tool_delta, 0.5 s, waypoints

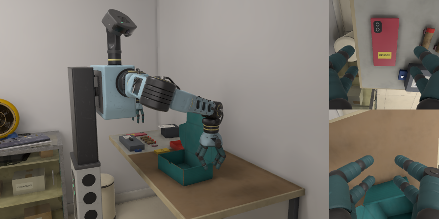R 178 401 1018, 0 100 1, -99 0 -16, 30, tips 19 -23 131, 19 23 131, -19 23 131, -19 -23 131. L -202 424 1977, 0 100 0, 45 0 -89, 87, tips 19 52 131, 19 -52 131, -19 -51 131, -19 52 131. Base. Camera 541, 0 17 98, 100 1 0

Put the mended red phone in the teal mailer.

R497498500500500500499t500501500i500500500m500500500r500500500 L485502605500500500501t500500500i500500500m500500500r500500500 B500500500
